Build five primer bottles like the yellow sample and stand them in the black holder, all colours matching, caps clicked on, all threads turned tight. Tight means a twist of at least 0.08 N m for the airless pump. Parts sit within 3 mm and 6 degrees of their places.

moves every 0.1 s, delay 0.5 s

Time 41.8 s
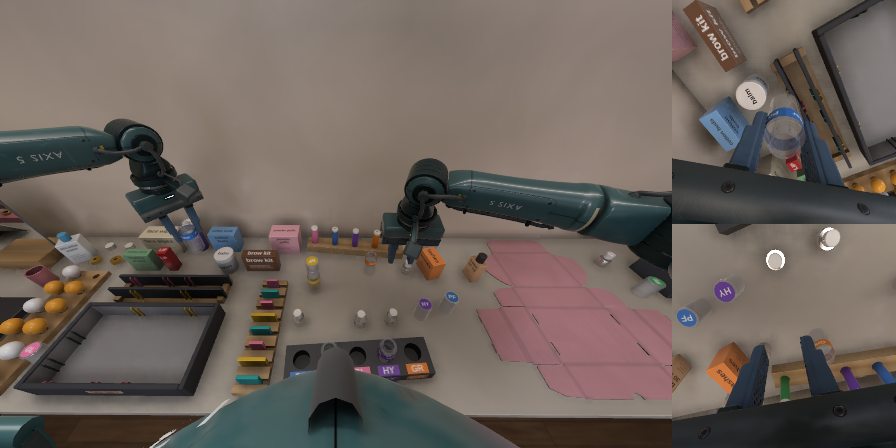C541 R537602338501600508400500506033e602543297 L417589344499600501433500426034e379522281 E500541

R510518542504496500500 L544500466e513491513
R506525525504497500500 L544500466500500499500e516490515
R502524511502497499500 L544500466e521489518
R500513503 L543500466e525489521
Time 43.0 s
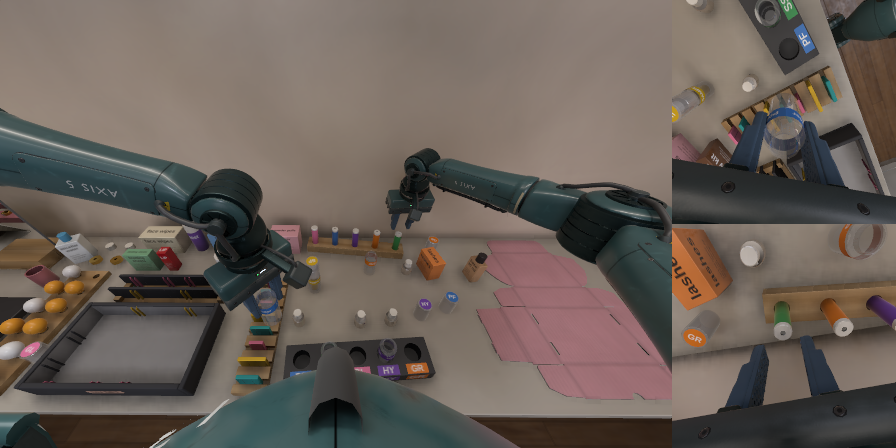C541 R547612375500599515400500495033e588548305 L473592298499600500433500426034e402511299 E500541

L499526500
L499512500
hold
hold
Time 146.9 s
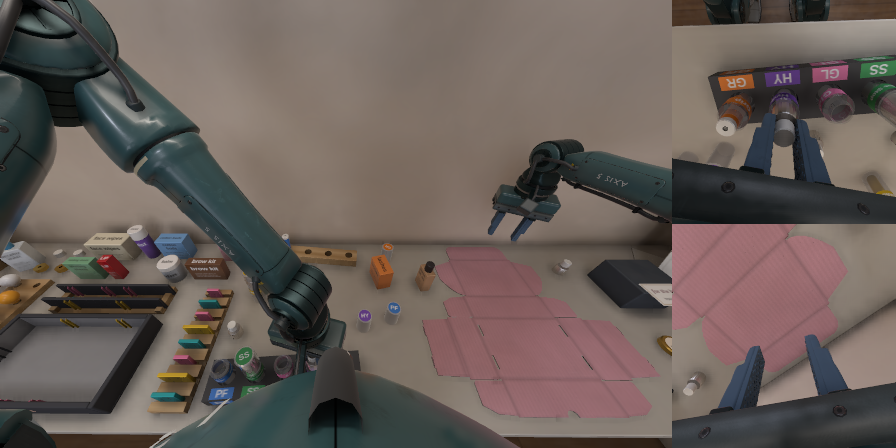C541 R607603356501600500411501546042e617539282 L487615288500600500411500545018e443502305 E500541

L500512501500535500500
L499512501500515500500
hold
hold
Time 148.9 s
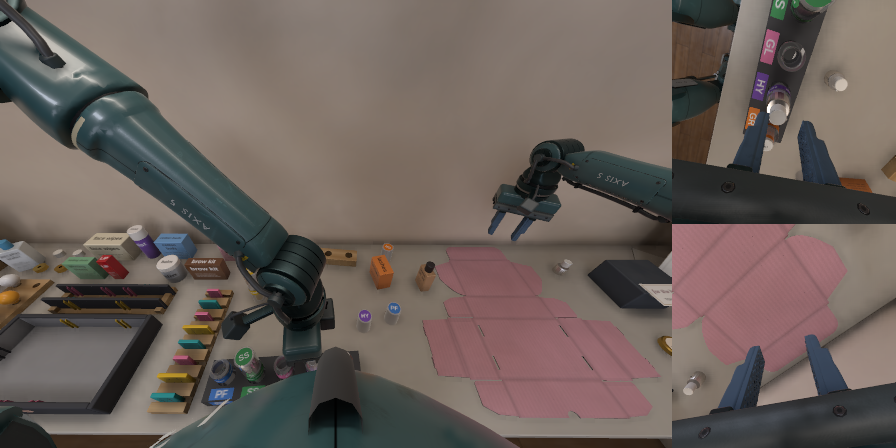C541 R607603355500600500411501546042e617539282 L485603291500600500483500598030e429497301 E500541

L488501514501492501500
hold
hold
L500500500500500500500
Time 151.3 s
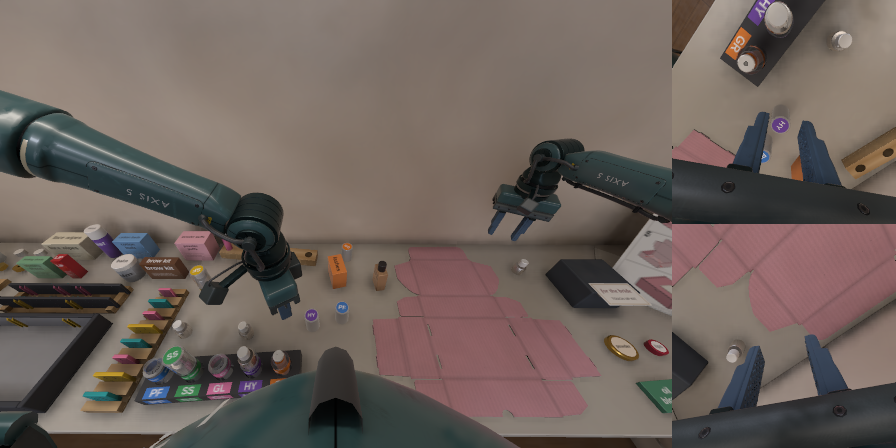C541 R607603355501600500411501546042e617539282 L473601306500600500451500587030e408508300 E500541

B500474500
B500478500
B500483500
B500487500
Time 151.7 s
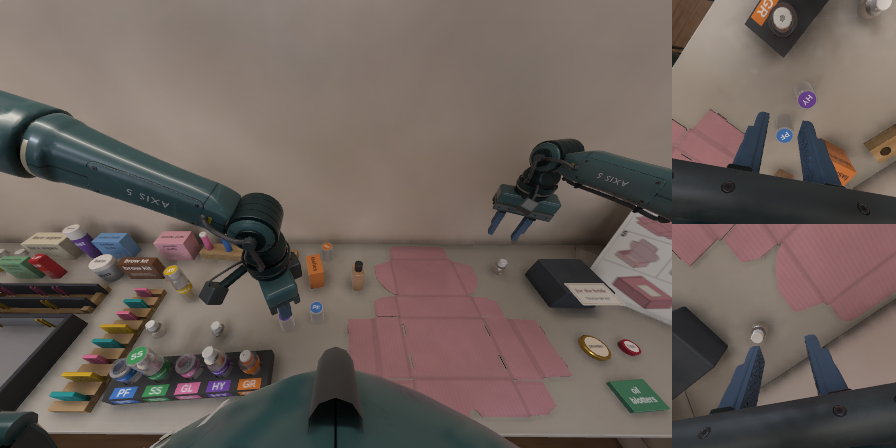C541 R607603355500600500411501546042e617539282 L473601306500600500451500587030e408508300 E500541

B500492499
hold
hold
hold
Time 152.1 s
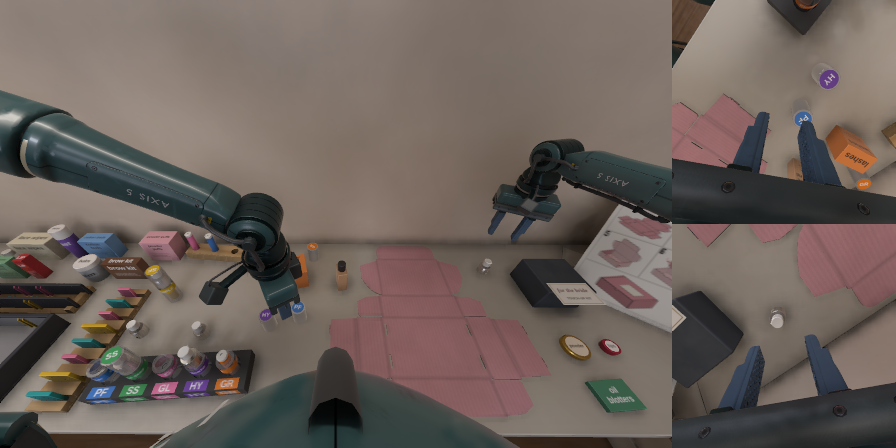C541 R607603355500600500411501546042e617539281 L473601306500600500451500587030e408508300 E500541

hold
hold
hold
hold
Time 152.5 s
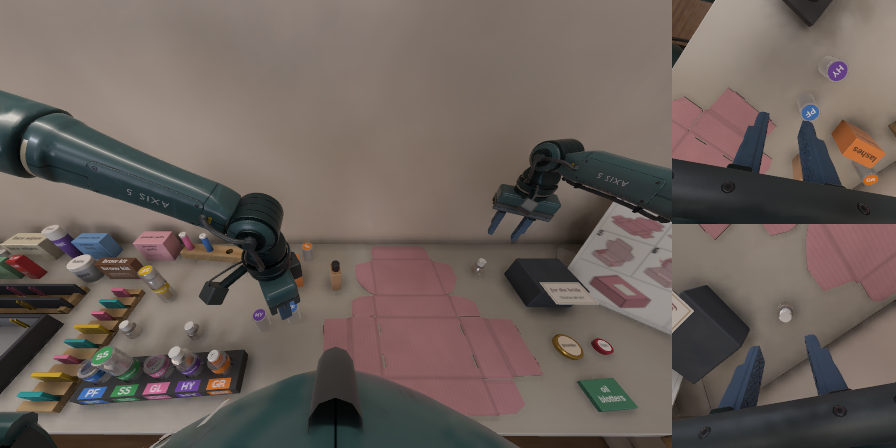C541 R607603355500600500411501545042e617539282 L473601306500600500451500587030e408508300 E500541

R500511501
R501524502
R501537502
R500542501
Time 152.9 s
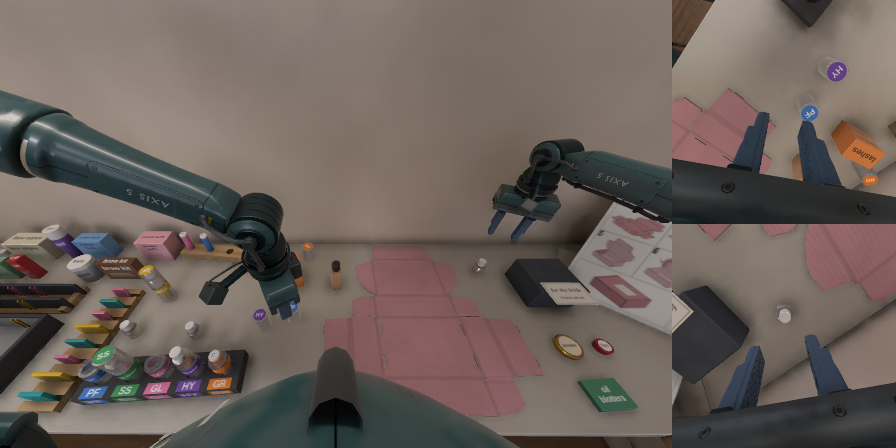C541 R607603355501600500411501546042e617539282 L473601306500600500451500587030e408508300 E500541

R500539500
R500530500
R500517501
R500506500
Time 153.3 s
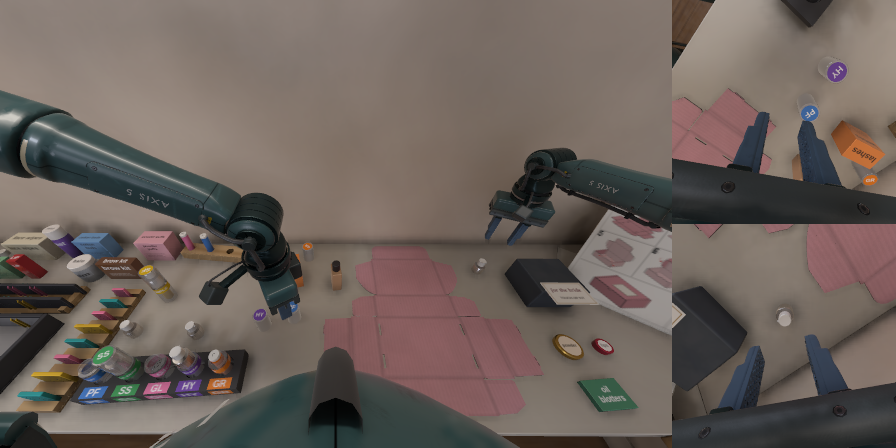C541 R608611356501600499411501545042e616542283 L473601306500600500451500587030e408508300 E500541

R500500500
hold
R500503500
R500518500
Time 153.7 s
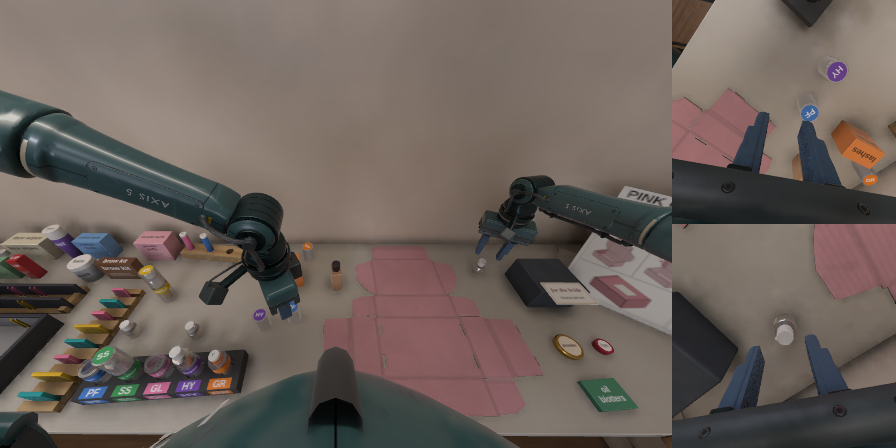C541 R608624356501600499411501545042e614547285 L473601306500600500451500587030e408508300 E500541

R500534500
R499537500
R499528500
R500514500
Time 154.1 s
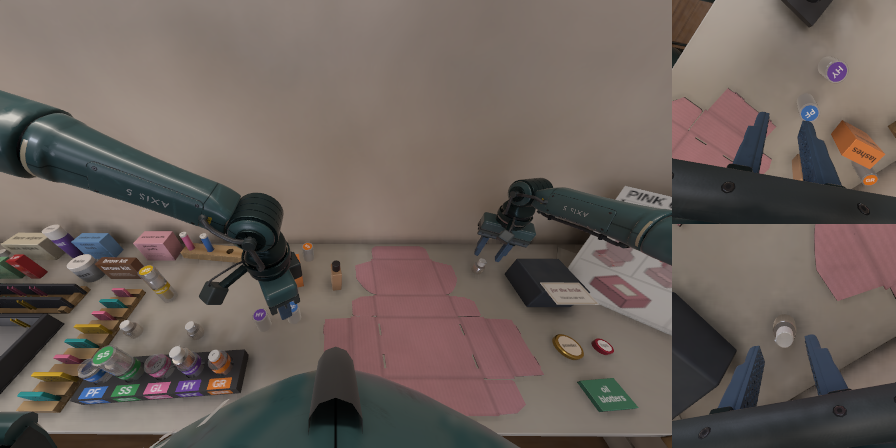C541 R608625356501600500411501545042e614548285 L473601306500600500451500587030e408508300 E500541

hold
R500500500
R500500500500500500480
R500500500
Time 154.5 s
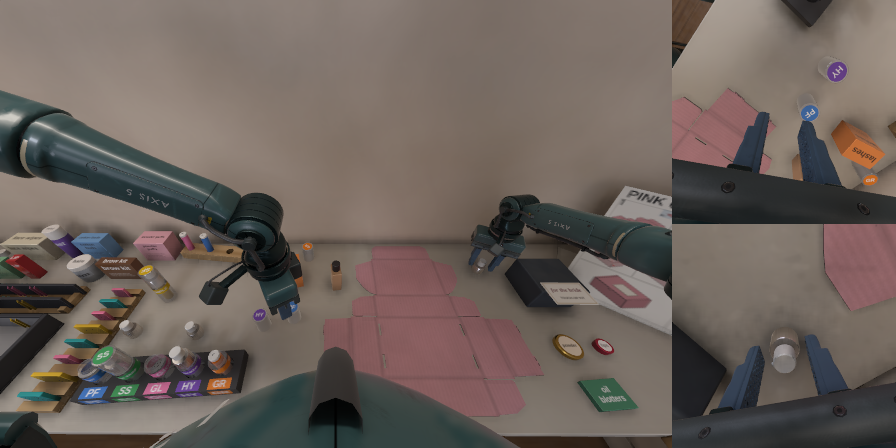C541 R608637356501600499411501546042e611553286 L473602306500600500451500587030e408508300 E500541

hold
hold
hold
hold
R500497500500500500492
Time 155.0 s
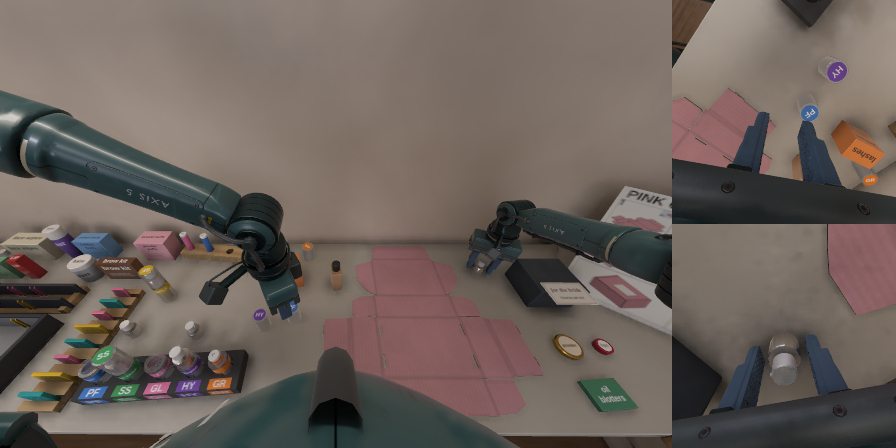C541 R608639356501600500411501545037e610554287 L473601306500600500451500587030e408508300 E500541

R500484500
R500468500
R500453500
R500447499500499501500
R499447499500494501500e509475493
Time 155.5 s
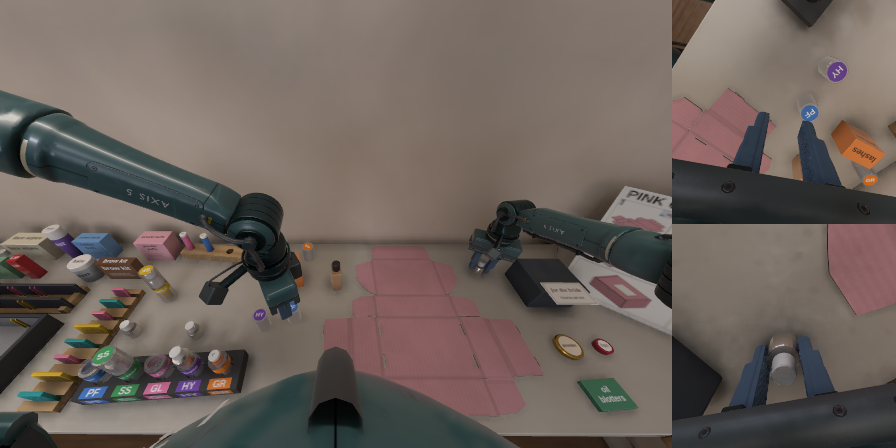C541 R608639356501600499411501545028e610554287 L473601306500600500451500587030e408508300 E500541

R497453498500489500500
R491463494500485500500
R483473489499482500500
R473480483499481500500
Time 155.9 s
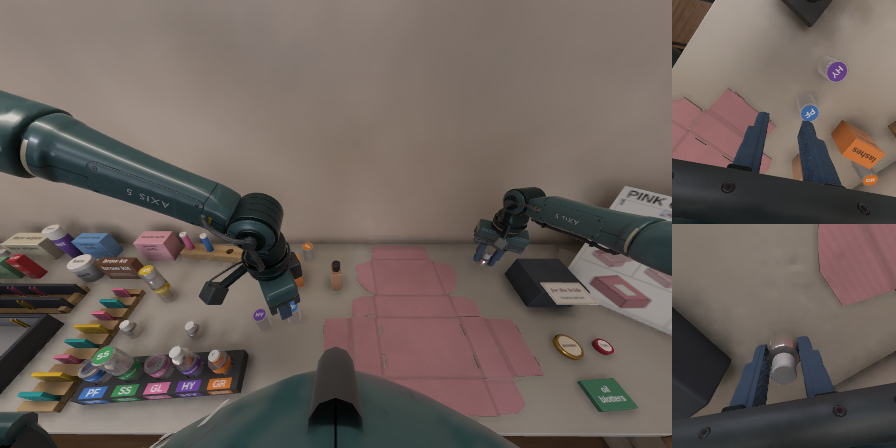C541 R607624356501600500411500545028e615547284 L473602306500600500451500587030e408508300 E500541

R464485478500481500500
R457491473500481500500
R453495471500482500500
R452498470499482500500
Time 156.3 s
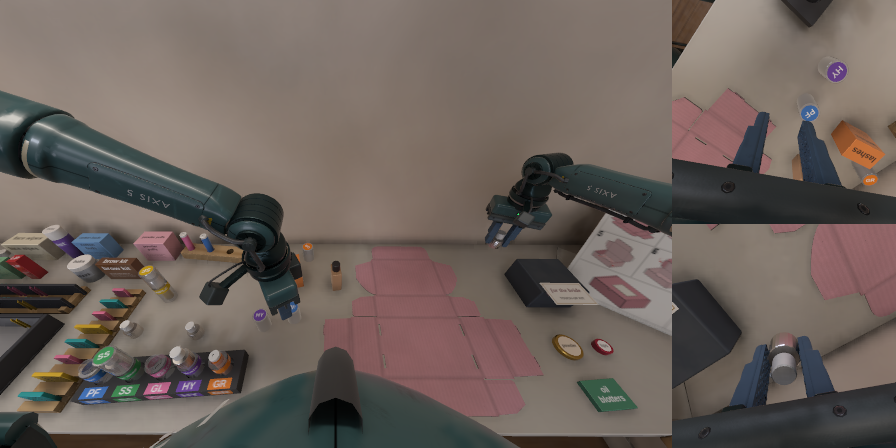C541 R605607354500600500404500529028e618540280 L473602306500600500451500587030e408508300 E500541

R452499470499482500500
R452501470499481500500
R452501470500480501500e494498508
R452501470500480501500e492497511
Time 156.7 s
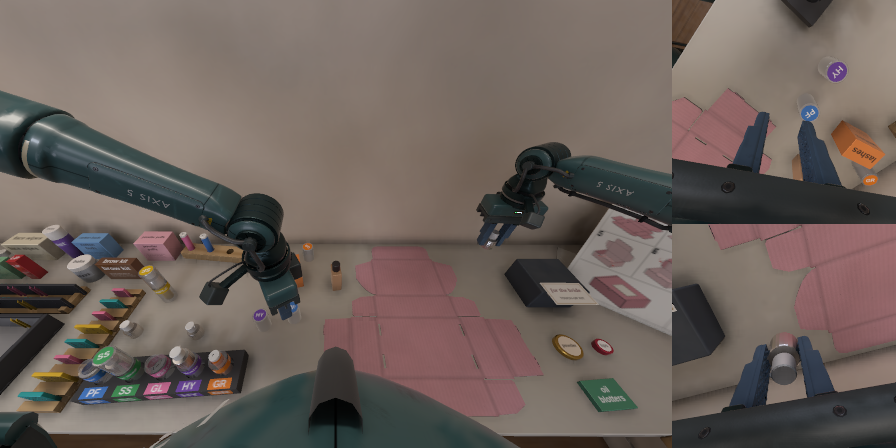C541 R589601345500600500400500502028e620538276 L473602306500600500451500587030e408508301 E500541

R452500470500481500500e487497517
R451501469499481500500
R452500470499481500500
R453500470499480500500
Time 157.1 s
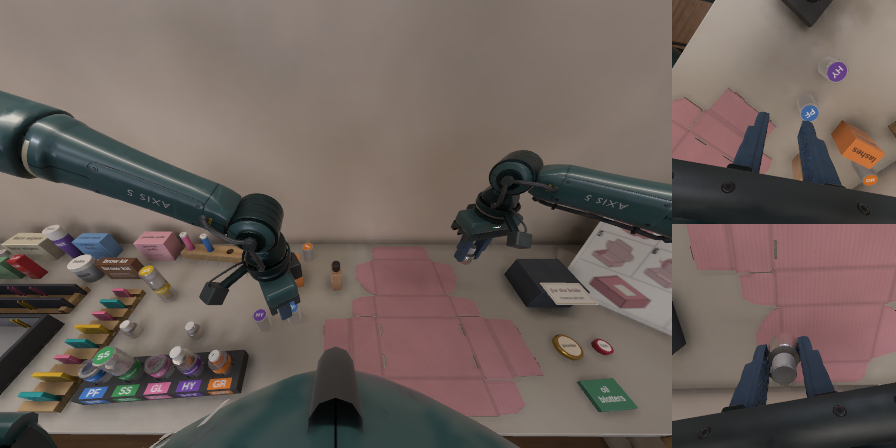C541 R569601332501600500403501475028e619538278 L473602306500600500451500587030e408508301 E500541

R454500471500481501500
R459501475500483501500
R469501481500487500500
R483500489500493500500
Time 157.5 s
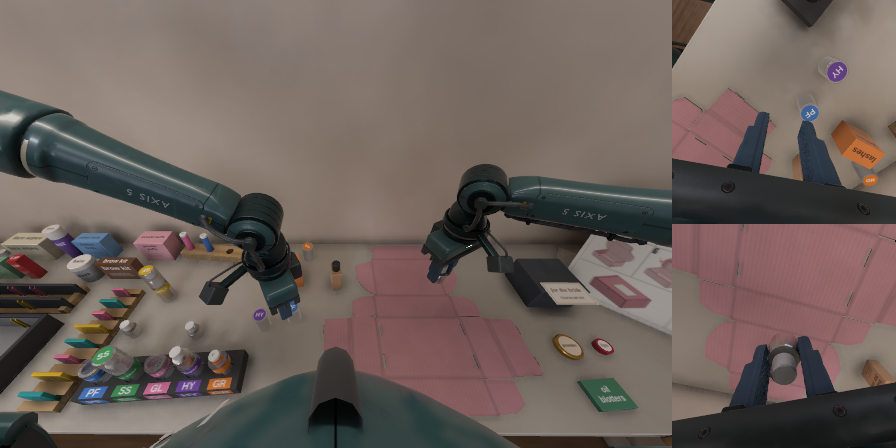C541 R551600321501600500412501452028e615537284 L473602306500600500451500587030e408508300 E500541

hold
hold
hold
hold
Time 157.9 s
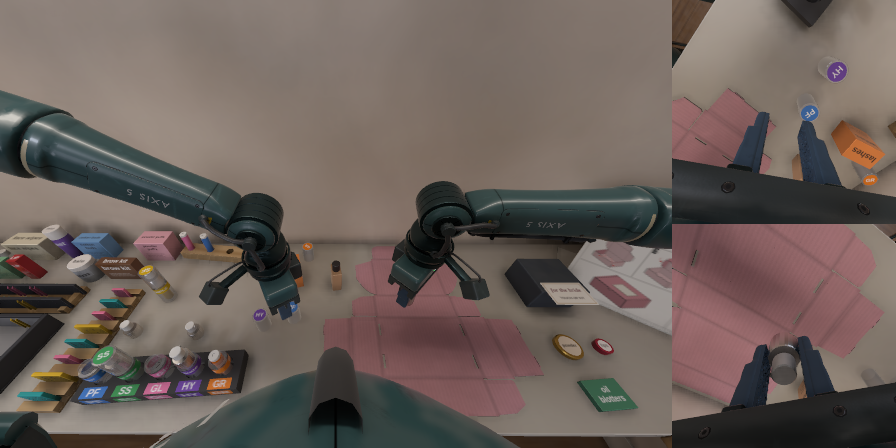C541 R530601309500600500430500428028e603538296 L473602306500600500451500587030e408508300 E500541

hold
B500501500
B499503500
B499507500
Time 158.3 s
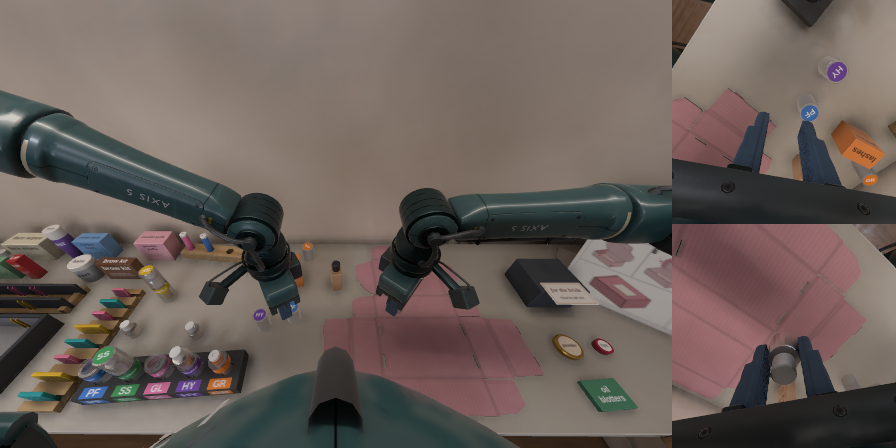C541 R527600307500600500433500425028e601538297 L473602306500600500451500587030e408508300 E500541

B498511500
B497515500
B496518500
B496522500
B495525500
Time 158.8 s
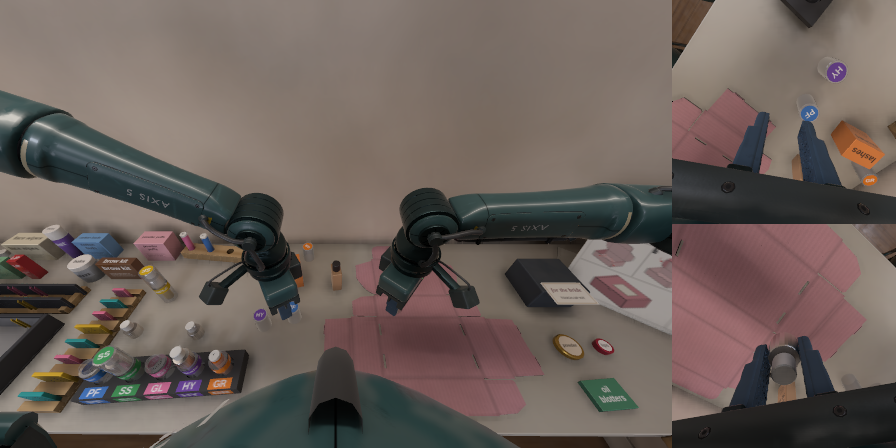C541 R527601307500600500433500426028e601538297 L473602306500600500451500587030e407508300 E500541

B495528500
B494530500
B494532500
B493535500
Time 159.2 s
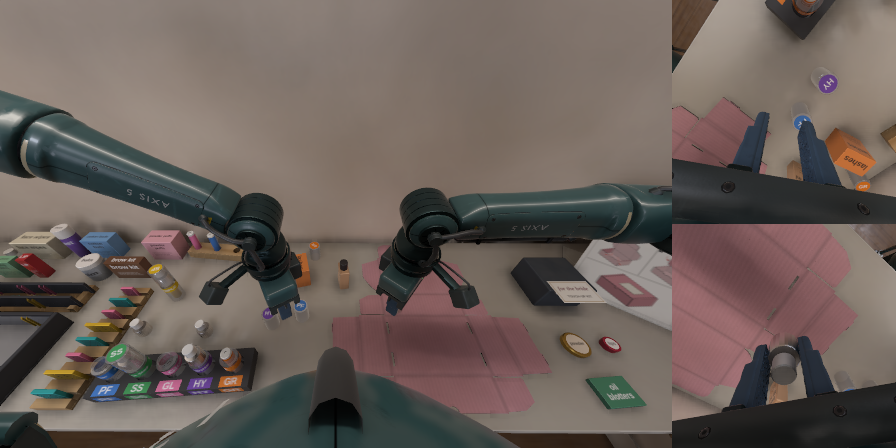C541 R527600307500600500433500426028e600538297 L473602306500600500451500587030e407508300 E500541

B493537500
B493538500
B492539500
B492539500
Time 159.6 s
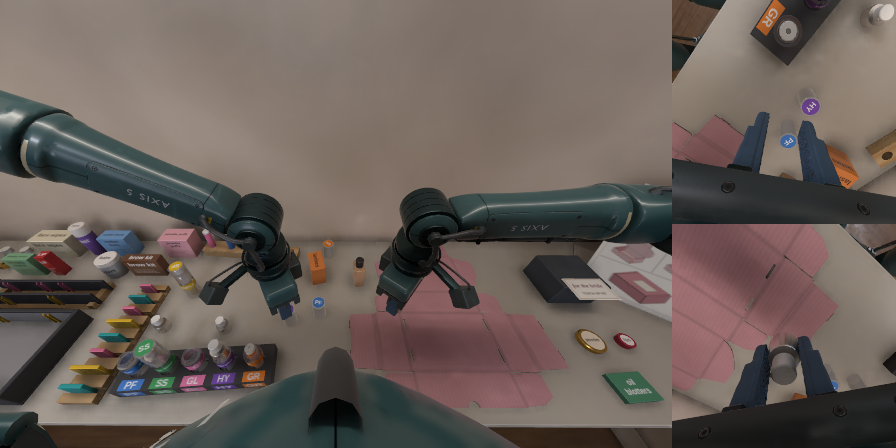C541 R527600307500600500433500426028e602538297 L473602306500600500451500587030e408508300 E500541

B492540500
B492540500
B492540500
B493539500
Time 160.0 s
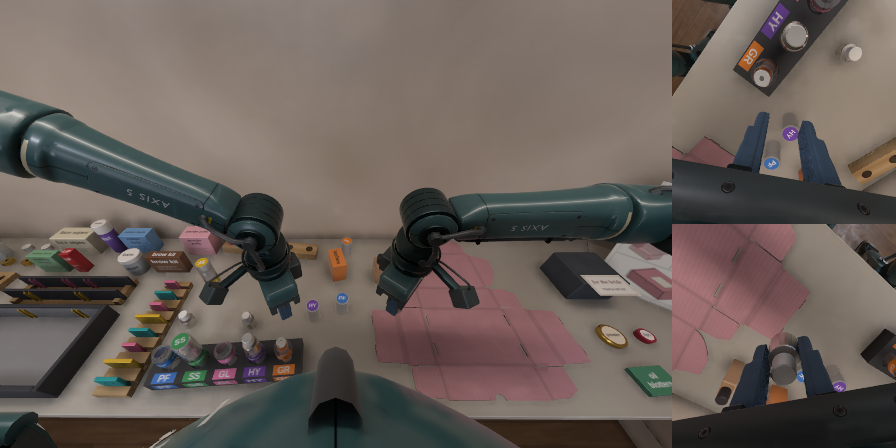C541 R527600307500600500433500426028e599538297 L473602306500600500451500587030e406508300 E500541

B493539500
B493537500
B493535500
B493532500
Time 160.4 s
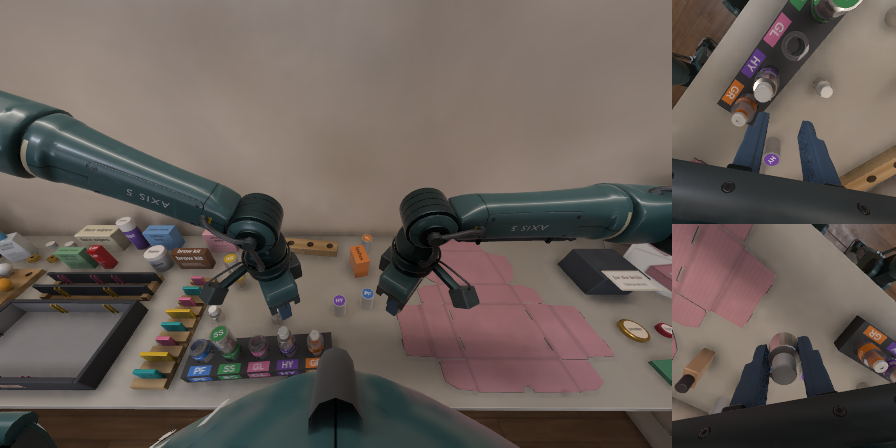C541 R527600307500600500433500426028e601538297 L473602306500600500451500587030e408508300 E500541

B494530500
B495527500
B496524500
B496521500
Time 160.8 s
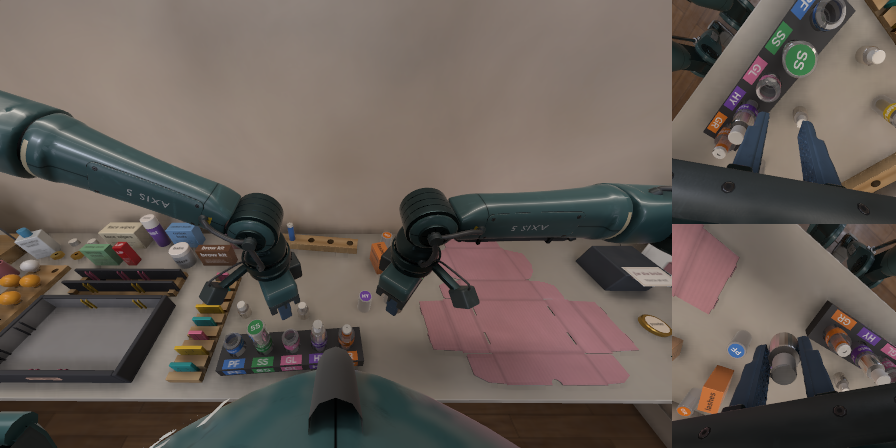C541 R528600307500600500433500426028e600538297 L473602306500600500451500587030e406508300 E500541

R500500500 B496518500
B497515500
B498511501
B499507501
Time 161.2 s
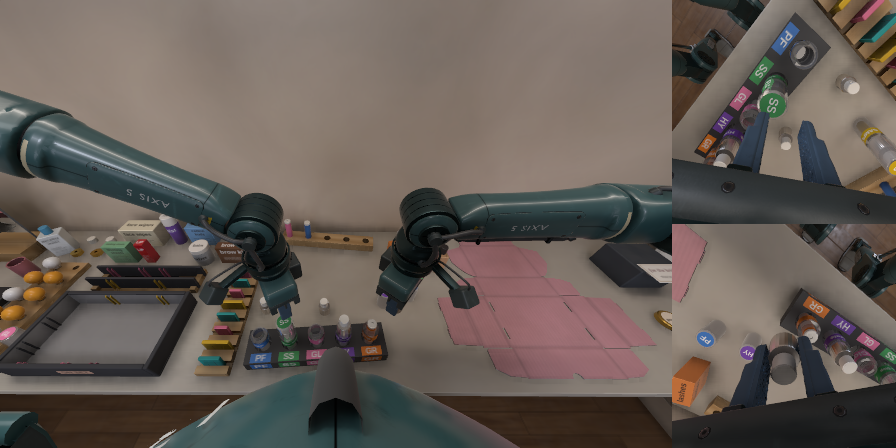C541 R528600307500600500433500426028e600538297 L473602306500600500451500587030e407508300 E500541

B499503500
hold
hold
hold
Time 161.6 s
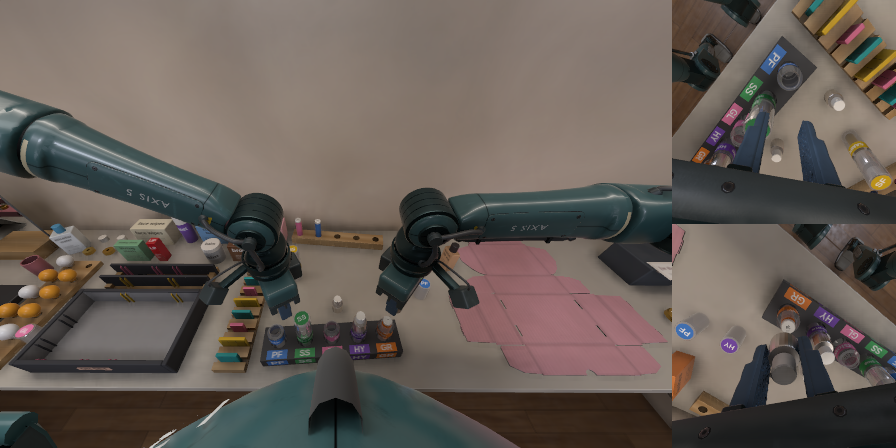C541 R527600307500600500433500426028e601538297 L473602306500600500451500587030e408508300 E500541

hold
R501511501 L502500514501495499500
R502522503 L505500530502489498500
R502528503 L507500541502485497500
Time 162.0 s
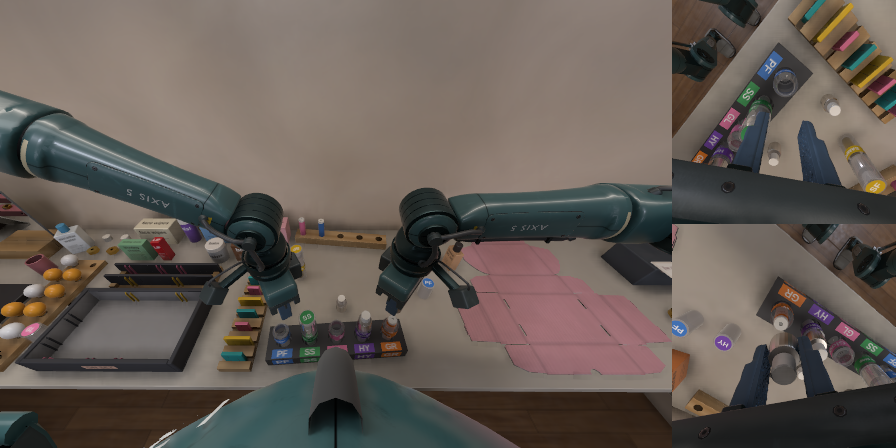C541 R527600307500600500433500426028e601538297 L473602306500600500451500587030e408508300 E500541

R501526501 L508500544502484496500e507506506
R500517499 L508500547503484496500
L508500547504484497503
L508500547504483497500
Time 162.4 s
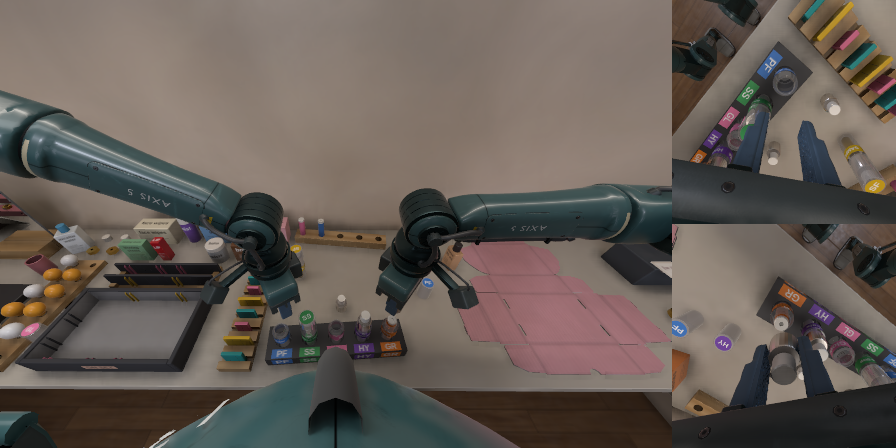C541 R528603307500600500433500426028e601540297 L473602310501600501447500585030e408509301 E500541

L508500546504483497500
L507499547504483497500e519506509
L507499548505483498500e521506509
L507499547505483498500e523509510
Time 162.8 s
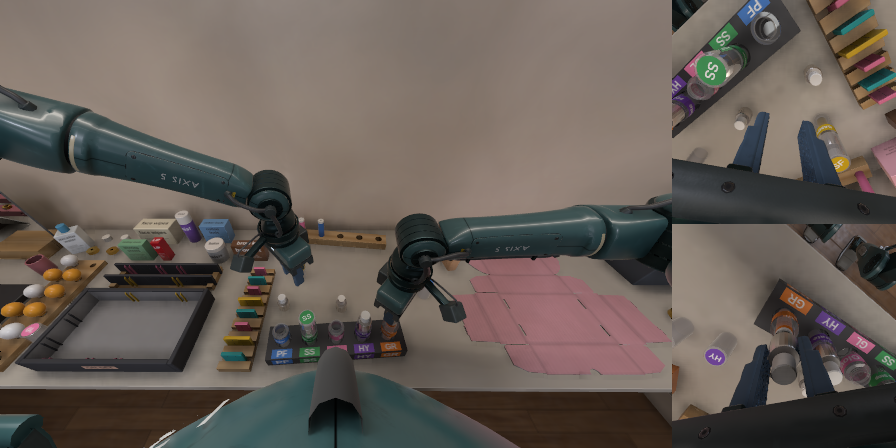C541 R528612308500600500433500426028e601544297 L477602329505600505429501570030e412513304 E500541

L507500548505484498500
L507501551505485499500
L508503553505485499500
L508505549505484499500
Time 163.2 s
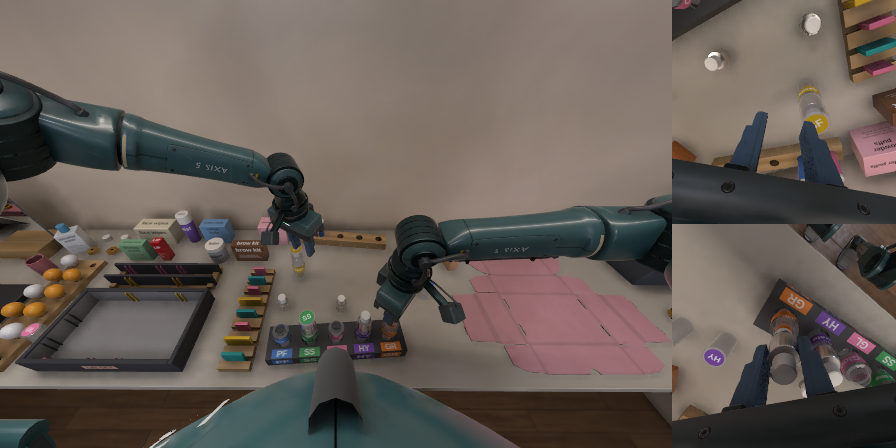C541 R528612308500600500433500426028e601544297 L481601349508599511414501551033e419516308 E500541

L506507543505483499500
L504510534505483500500
L503514525505484500500
L502518514504487500500
